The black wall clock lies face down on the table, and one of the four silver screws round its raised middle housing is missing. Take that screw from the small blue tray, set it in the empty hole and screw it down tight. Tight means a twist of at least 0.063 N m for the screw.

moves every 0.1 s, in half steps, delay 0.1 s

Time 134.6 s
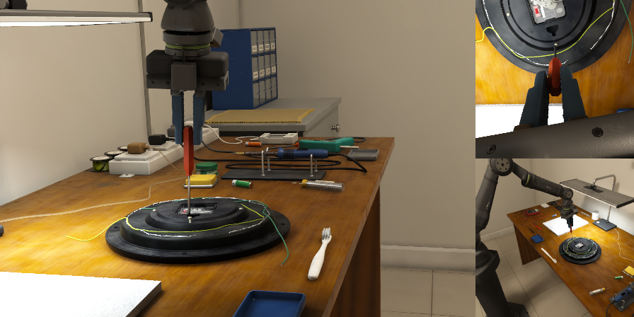C511 R481539494494599514600506501015

R500500500
R500500500500500500500
hold
R500502500
R501504498
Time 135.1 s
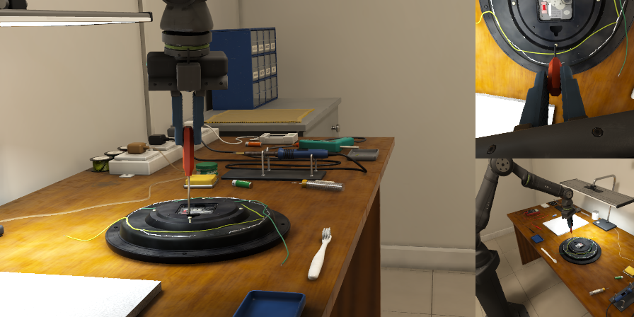C511 R480539494494599514599504514015

R501504498499510502500
R503502499499516502500
R502502501500504500500
R502502501501486498500
R499502502500478496500
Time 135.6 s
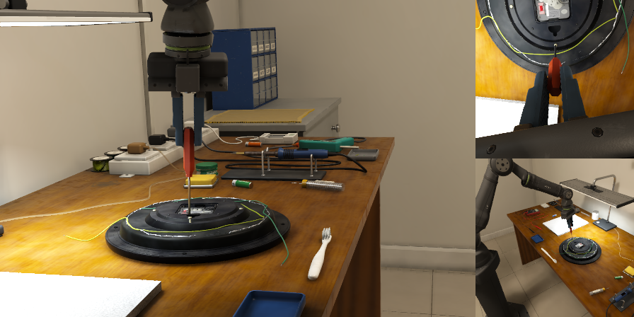C511 R481540494494599515599505509015

R499502502500480496500
R497502501501496498500
R500500500501512503500
R501500498500522504500
R501500498498522504500
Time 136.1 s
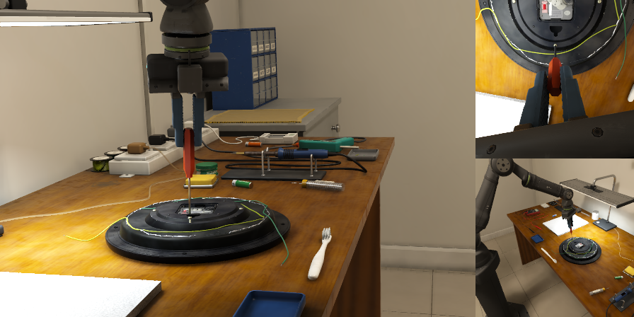C511 R480540494495599514599503517015

R501498498500504500500
R500498500501486498500
R502498501499478497500
R499500502499480497500
R499500502501496498500
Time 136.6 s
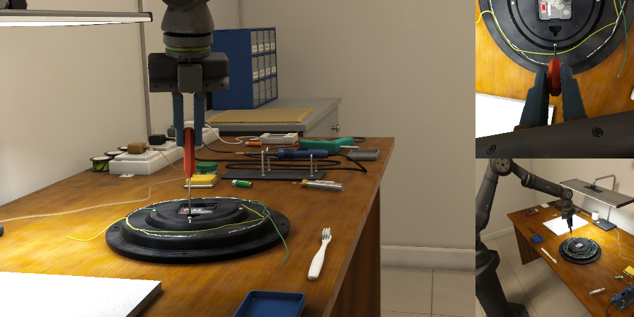C511 R481540494494599514599504517015

R497500501500512500500
R498500499498522504500
R499500497500522504500
R501502498501504503500
R500502500500488500500
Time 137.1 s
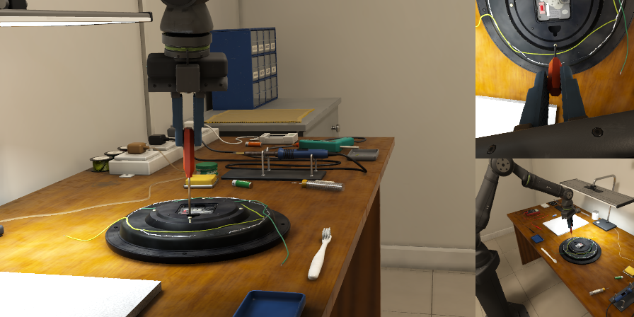C511 R480540494495599515600504508015

hold
R500500500500494500500
R500500500500498500500
hold
R500502500499508502500
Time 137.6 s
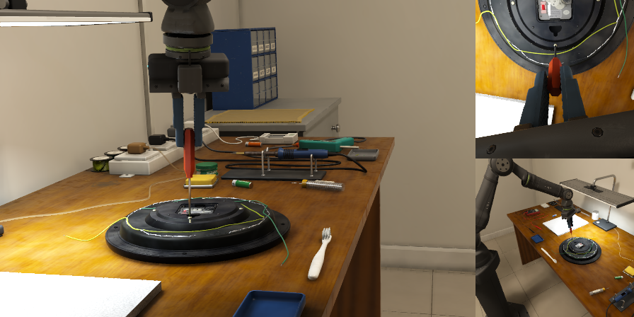C511 R481540494494599515599504515015

R502502501497548507500
R502504501494592513500
R503504499492616516500
R503504499493622519500
R504504497493622519500
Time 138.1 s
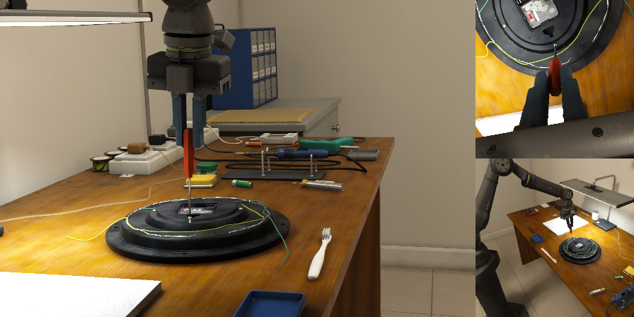C511 R481540494494599514592511462015

R504504497491622518500
R502504496491620518500
R501504498491622518500
R499504497494622517500
R499504497493622519500
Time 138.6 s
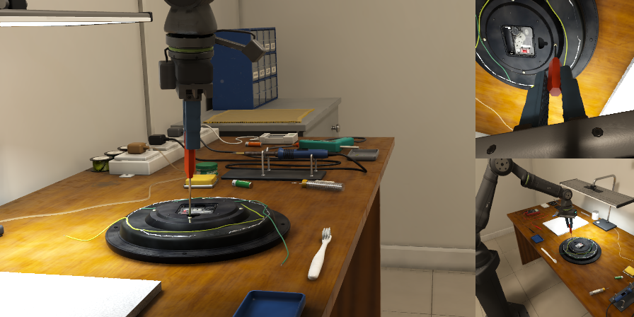C511 R482540493494599514508515401015

R499504497493622519500
R499504497493620519500
R496504498494620517500
R496504498493624519500
R496504500493624519500
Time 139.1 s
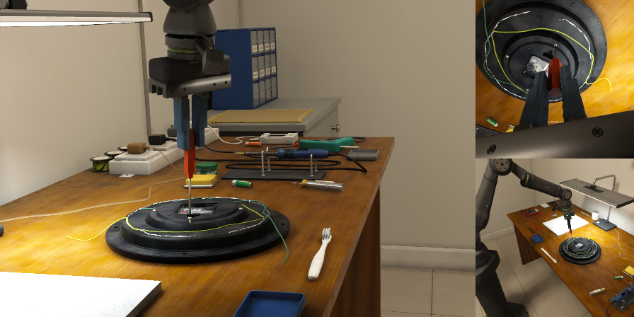C511 R481540492494599514416503446015

R497504501493622519500
R496502503492622516500
R496502503491622518500
R496502503494620517500
R498502504494622517500
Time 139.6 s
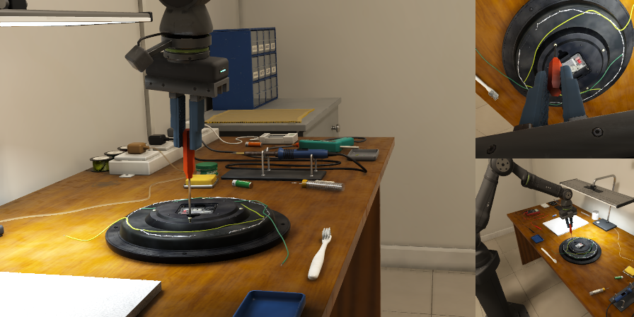C511 R480540492494599514414488549015

R498502504492622516500
R500502504492614516500
R499504502497572512500
R500504500498528504500
R500504500500506500500
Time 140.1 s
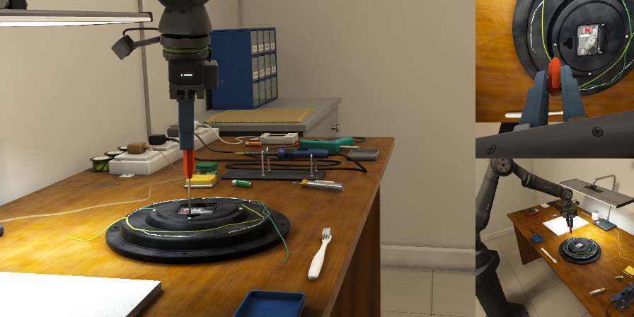C511 R480540493494599514492485599015

hold
hold
R499502502501490498500
R499500502501482498500
R499496502501484498500
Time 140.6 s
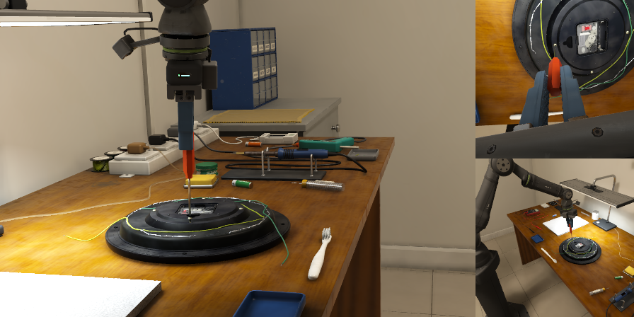C511 R480540493494599515493485599015

R500492500501484498500
R501492498503450493500
R502498496506410487500
R502500496508386484500
R504500497508384484500
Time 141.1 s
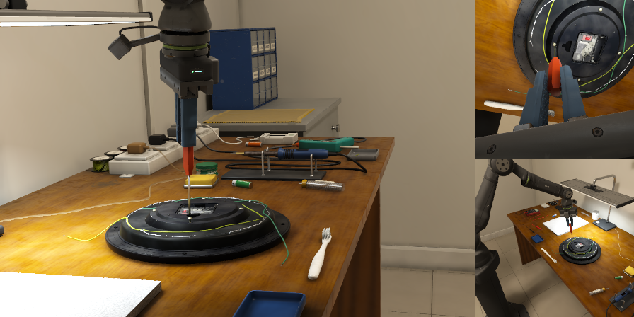C511 R480539493494599514455484588015

R504500497509382482500
R503500499507384481500
R503500499507382481500
R504500502506380483500
R504500502506380483500
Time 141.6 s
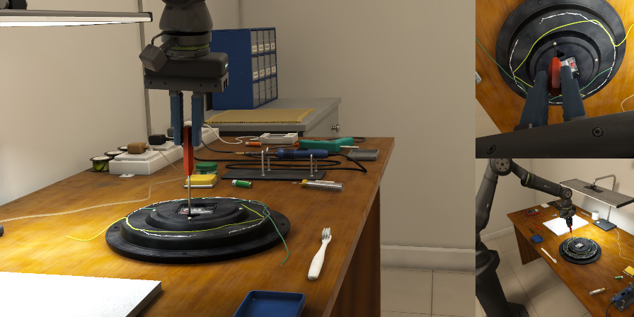C511 R481539492494599514400494504015

R504500502508382484500
R504500502509382482500
R503500504509382482500
R501500503507382481500
R501500503506380483500
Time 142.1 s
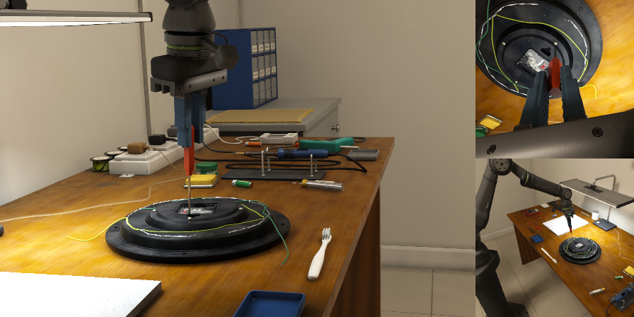C511 R481539493494599515447510415015

R500500504506382483500
R500500504508382484500
R498500504508382484500
R497498501508384484500
R496500503509382482500
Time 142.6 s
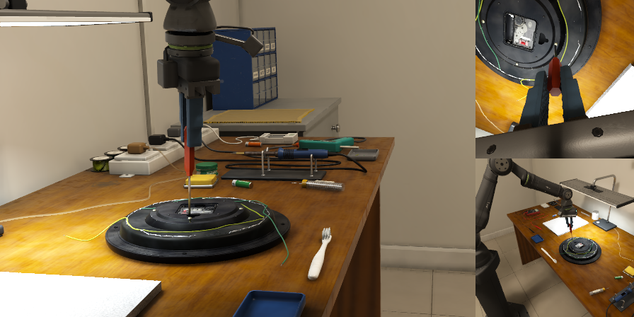C511 R481539494494599514550515415015

R497502501509380482500
R497502501508380484500
R496500500505388485500
R497500501505430489500
hold
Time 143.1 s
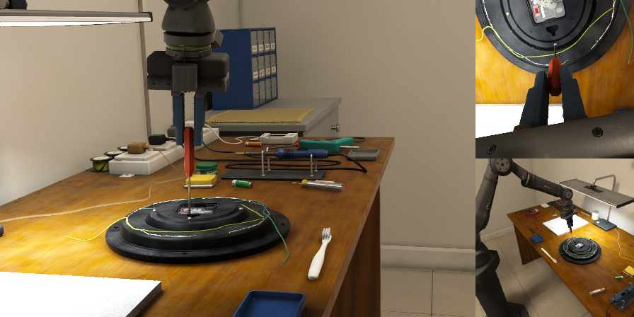C511 R481539494494599514600506502015

R501500498500496500500
R500500500
hold
R500500500500500500500
R500502500
R500504500
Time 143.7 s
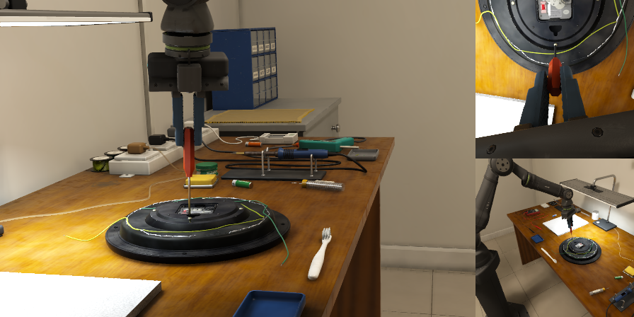C511 R481540494494599514599504514015

R500502500499508502500
R500502500499516502500
R502502501500504500500
R502502501501488498500
R502502501502478496500
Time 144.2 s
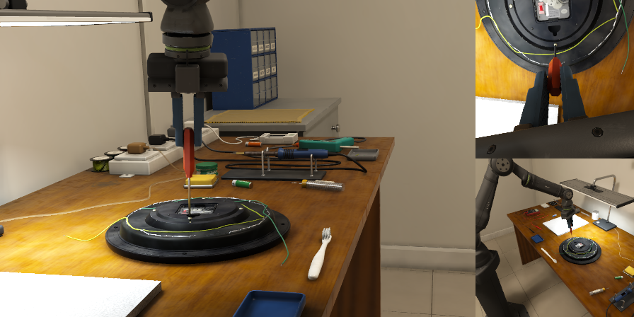C511 R481540494494599514599505509015

R497502501502480496500
R497500501501496498500
R500500500499512502500
R501500498500522504500
R501500498498520504500
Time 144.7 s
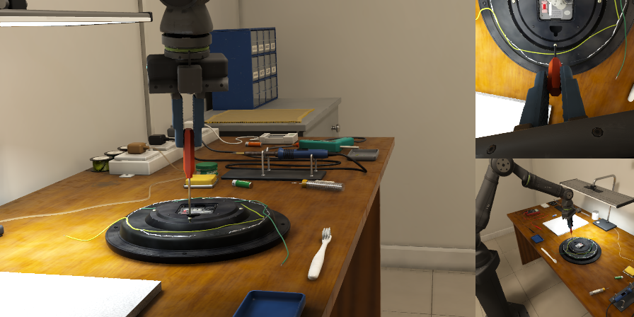C511 R480540494494599514599503516015

R501500498500504500500
R502500501501488498500
R500500500500478496500
R499500502500478496500
R499500502501494498500
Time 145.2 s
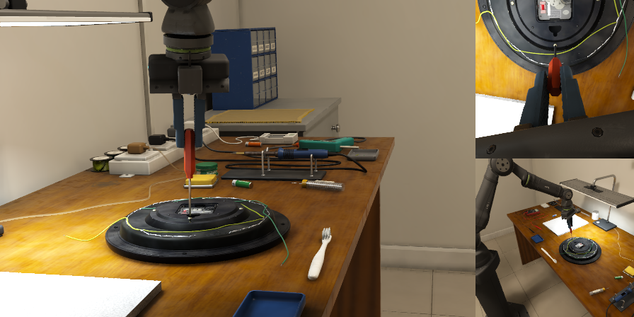C511 R481540494494599514599504516015

R500500500499514502500
R500500500498522504500
R499500497498520504500
R501500498500506500500
R500500500501490498500
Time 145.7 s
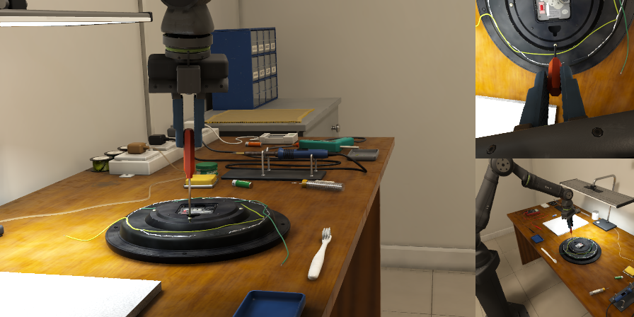C511 R481540494494599514600505509015

R500500500501488498500
hold
R500502500500498500500
hold
hold
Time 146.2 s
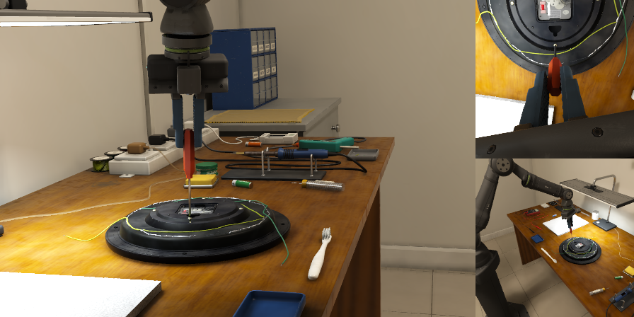C511 R481540494494599515599504514015

R502502501497548507500
R504502502493596514500
R504504500492620516500
R503504499492620516500
R504504497494620517500
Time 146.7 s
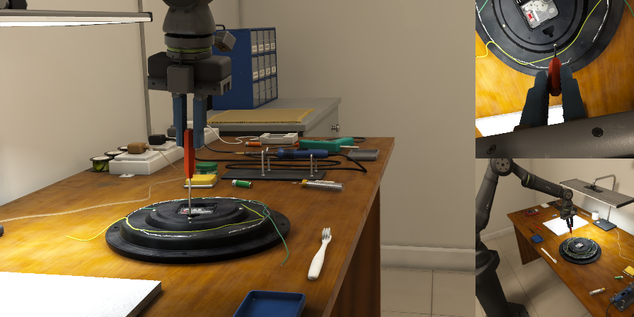C511 R481540494494599514592511462015

R502504496493622519500
R502504496491622518500
R501504498491624518500
R499504497491624518500
R499504497494624517500
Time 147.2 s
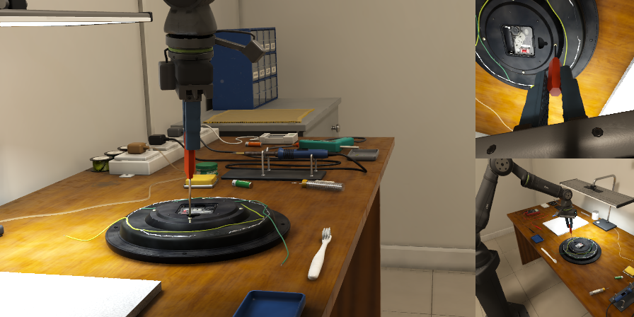C511 R482540493494599514509515401015

R497504496494622517500
R497504496493624519500
R498504499493624519500
R497504501493622519500
R496504500493622519500
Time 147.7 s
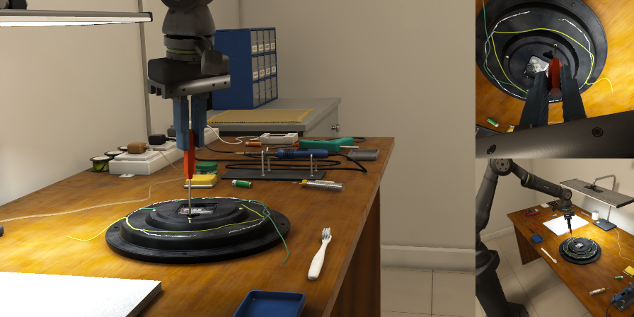C511 R481541492494599514416503447015

R496504500493624519500
R496502503494622517500
R496502503491620518500
R498502504493622519500
R498502504494622517500
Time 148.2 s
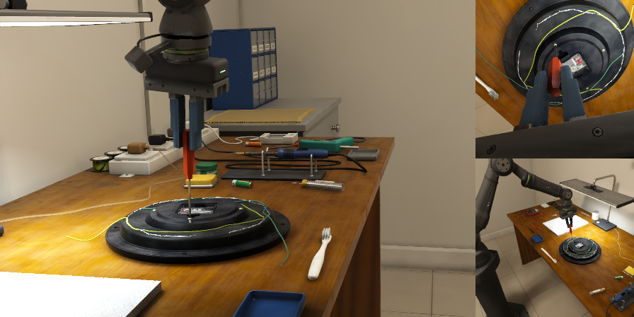C511 R480541493494599514414488550015

R498502504492624516500
R500502504492614516500
R501504503497572512500
R499504502498530504500
hold
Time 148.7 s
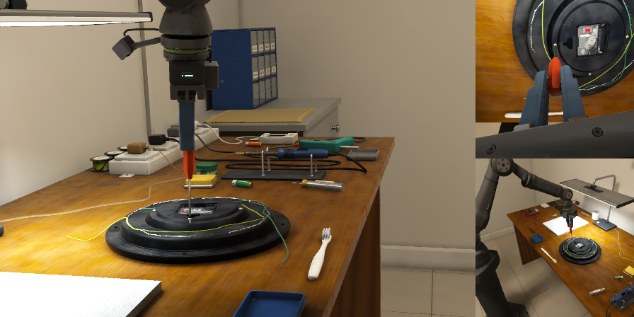C511 R480540493494599514492485599015

hold
R500502500501490498500
R500500500502482496500
R500496500501484498500
R500492500501486498500
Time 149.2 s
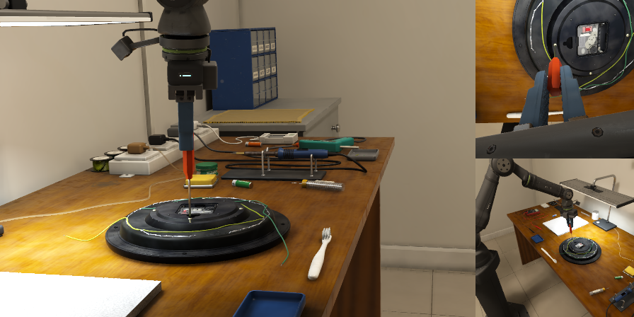C511 R480541493495599514489485598015

R501492498503452493500
R502498496506410487500
R504500497508386484500
R504500497508384484500
R502500496508382484500
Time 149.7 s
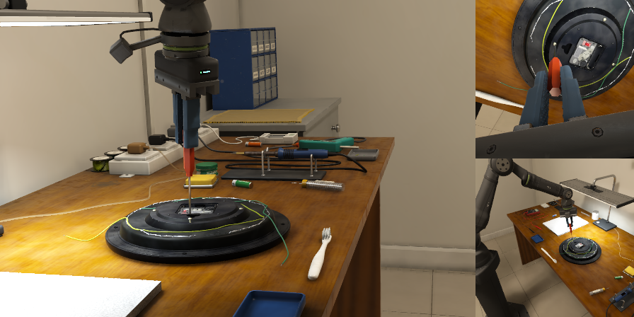C511 R480540493494599514438485577015

R503500499506380483500
R503500499507382481500
R504500502507380481500
R504500502508384484500
R504500502508382484500
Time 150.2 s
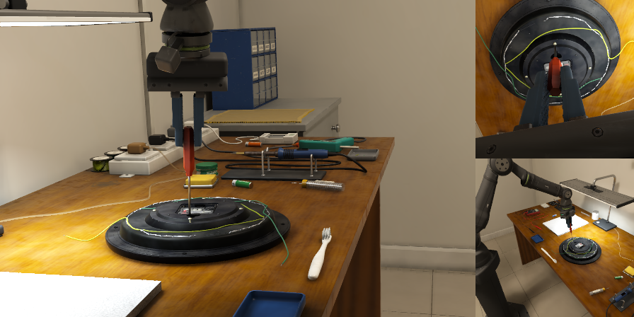C511 R481540492494599514402497483015

R502500501508382484500
R503500504507380481500
R503500504507380481500
R501500503509382482500
R499500502508382484500
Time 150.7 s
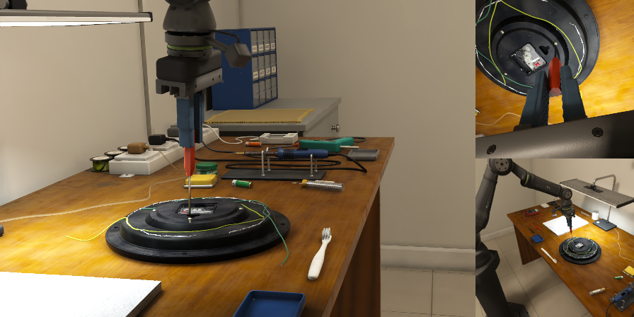C511 R482540493494599514468512406015

R498498504508382484500
R498498504506382483500
R498500504509382482500
R498502504508384484500
R497502501508384484500
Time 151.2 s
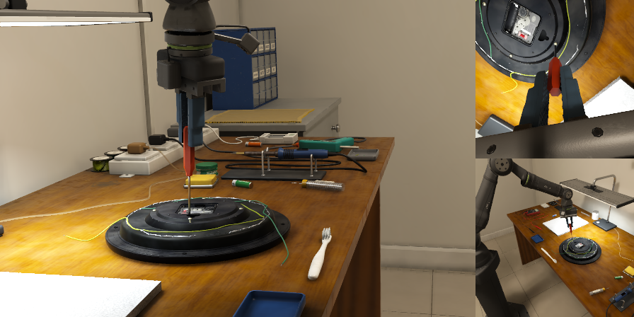C511 R481539494494599514568514428015

R497502501509382482500
R496500500508390484500
R497500501505428489500
R500500500502472496500
hold
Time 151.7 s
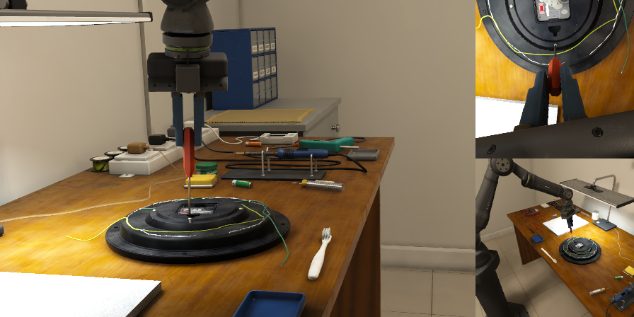C511 R481540494494599515599504512015

R500498500
hold
hold
R500502500
R500504500
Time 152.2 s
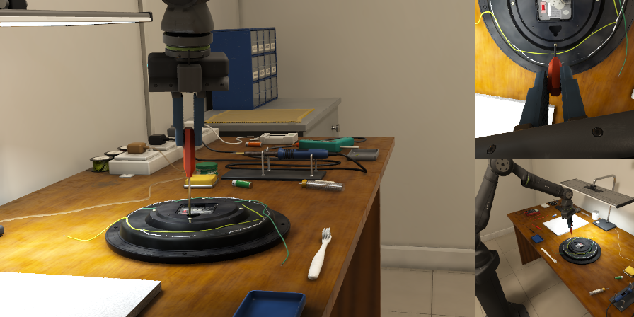C511 R481540494494599515599504514015

R500504500499508502500
R501502498499514502500
R500502500500504500500
R500502500499488497500
R499500502499478497500
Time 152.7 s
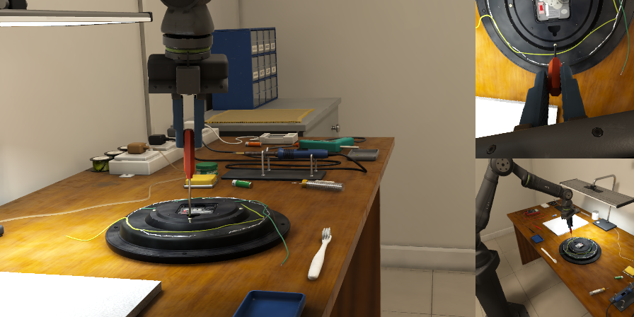C511 R481540494494599515599504511015

R500500500501480498500
R500500500501496498500
R498500499499512502500
R500500500498522504500
R501500498498520504500
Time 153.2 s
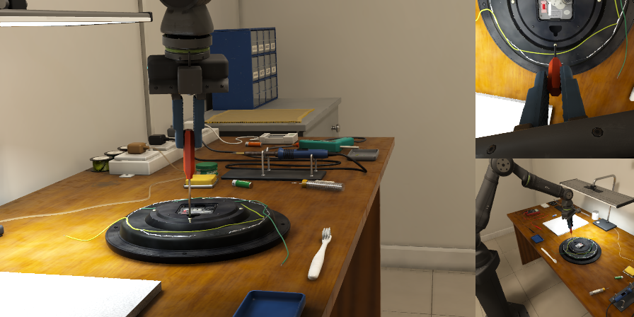C511 R481540494494599514599504515015

R501500498500506500500
R501500498501488498500
R502500501501478498500
R501500503499478497500
R499500502499494497500
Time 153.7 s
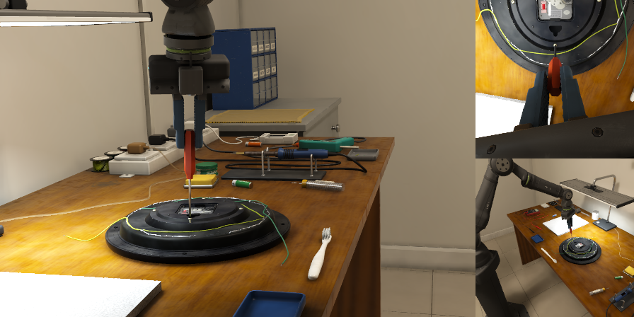C511 R481540494493599515598504518015

R497500501500512500500
R498500499499522502500
R499500497498522504500
R501500498501506503500
R501500498500490500500
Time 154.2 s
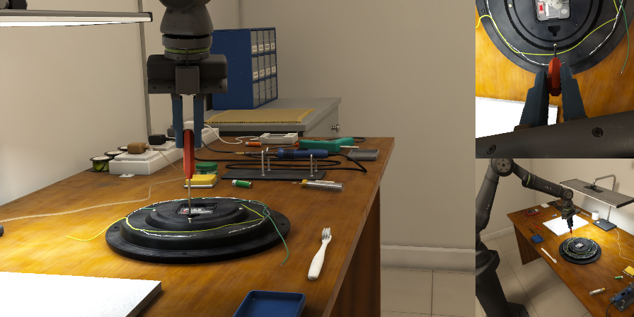C511 R481540494494599515600504508015

R500500500499488497500
hold
R500502500500498500500
hold
hold
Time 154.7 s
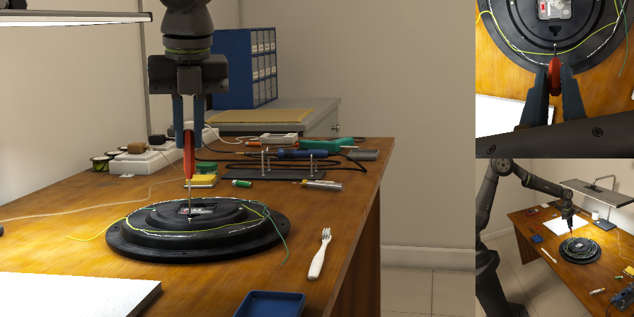C511 R481540494494599515599504514015

R502502501497548507500
R503504499493596514500
R503504499491620518500
R503504499491622518500
R501504498491620518500
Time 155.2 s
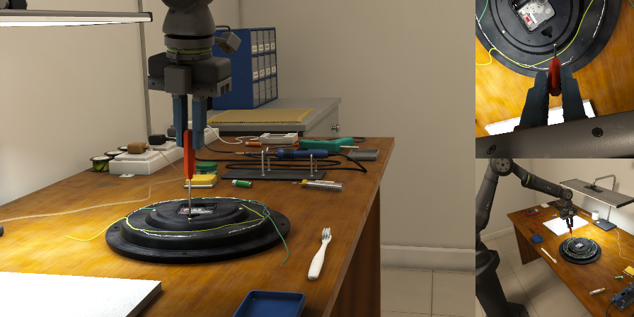C511 R481541494494599514588512453015

R502504496491624518500
R502504496491624518500
R502504496493624519500
R499504497491622518500
R497504496491624518500
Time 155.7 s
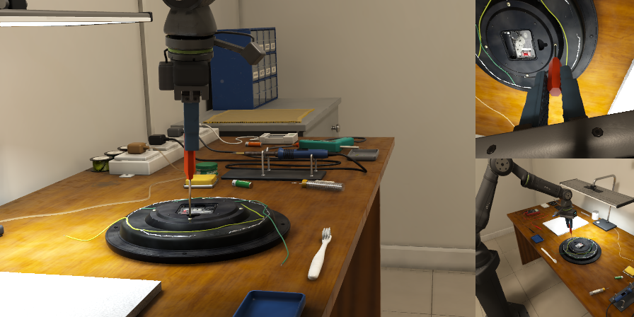C511 R482541493494599514497514401015

R497504496493620519500
R497504496493620519500
R496504498493622519500
R496504498491622518500
R496504500491624518500
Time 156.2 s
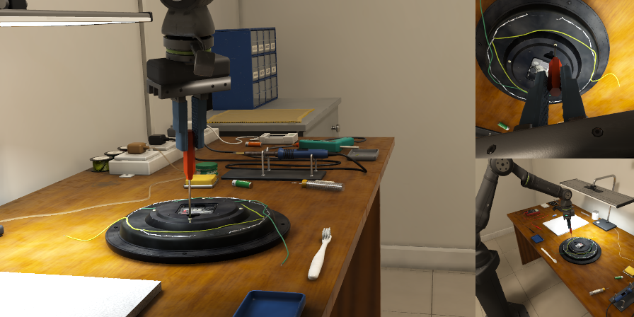C511 R481541492495599515410502456015

R497504501491622518500
R497504501493624519500
R497504501493622519500
R496504503491624518500
R498502504491624518500
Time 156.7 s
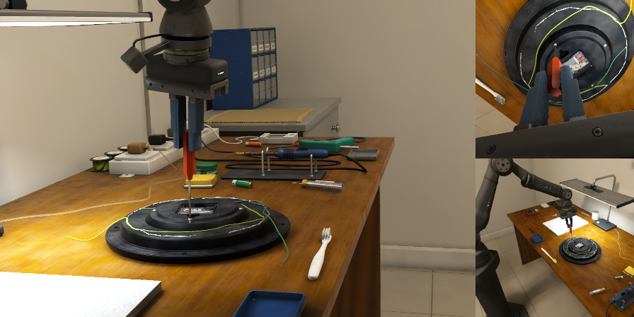C511 R480541492494599515419487558015

R498502504491624518500
R498502504494614517500
R499504502495574511500
R499504502497530505500
hold
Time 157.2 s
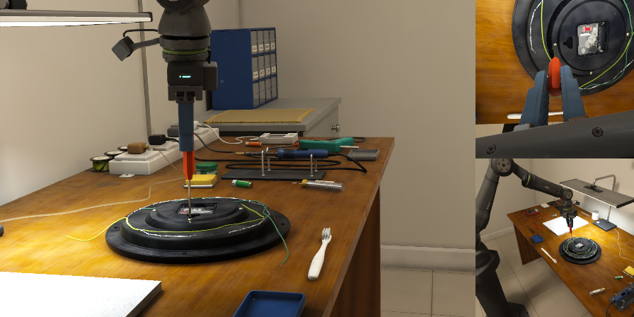C511 R480541493494599514494485599015

R500504500
R500504500500498500500
R500502500501490498500
R500500500501482498500
R500496500501486498500
R500492500501486498500
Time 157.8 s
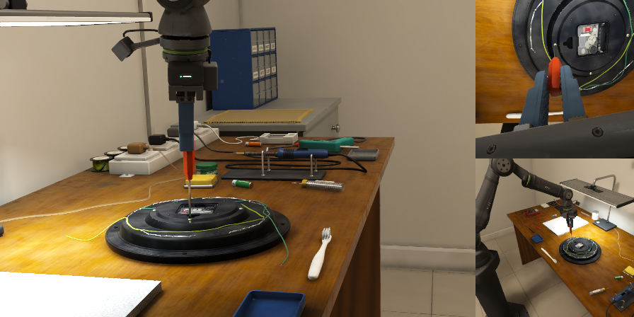C511 R480541493494599514489485598015

R501492498503452493500
R502496496506410487500
R502500496508386484500
R501500498508382484500
R503500499506382483500
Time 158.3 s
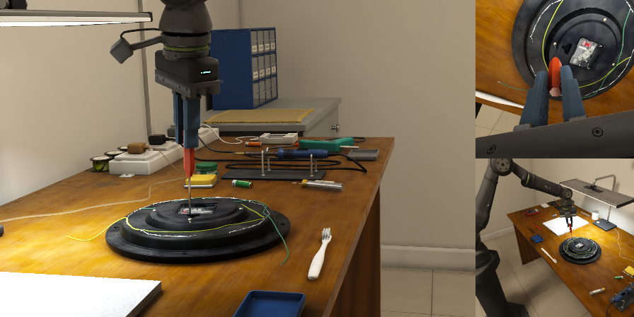C511 R480540493494599515438485577015

R503500499507380481500
R504502500509382482500
R503500499508382484500
R504500502506382483500
R504500502507380481500
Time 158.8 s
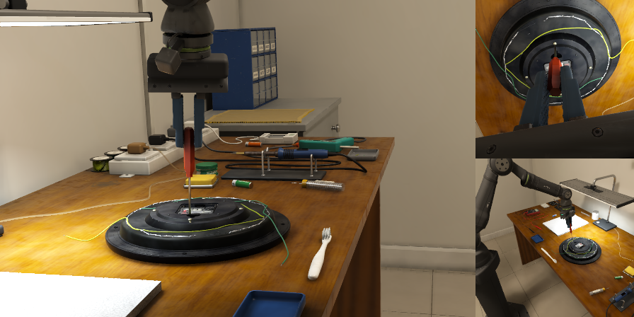C511 R481540492494599515401496483015

R504500502509382482500
R502500501509380482500
R501500503508382484500
R500500504506382483500
R500498504506384483500
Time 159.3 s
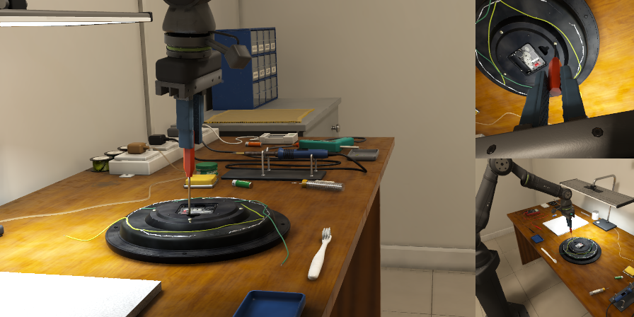C511 R481540493494599515468512406015

R499500502509380482500
R499500502509380482500
R498500504509382482500
R498500504506380483500
R497502501508382484500
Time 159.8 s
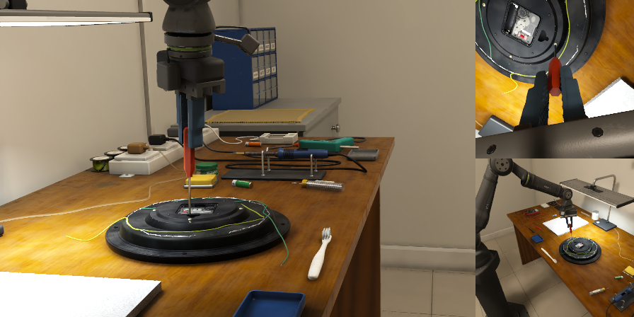C511 R481540494495599515567514428015

R496502500508380484500
R496500500508388484500
R497498501505428489500
R500500500502472496500
R500500500
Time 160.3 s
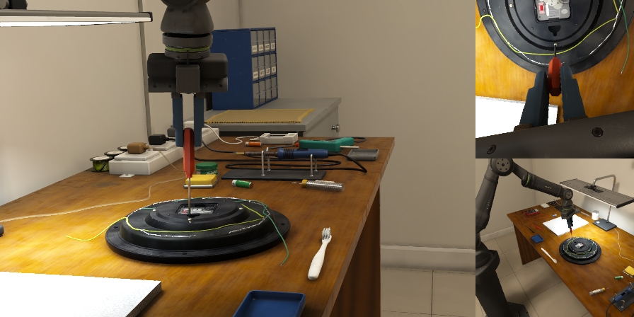C511 R480540494494599515599504512015

hold
R500500500500500500500
R500502500
R500504500
R500504500499510502500
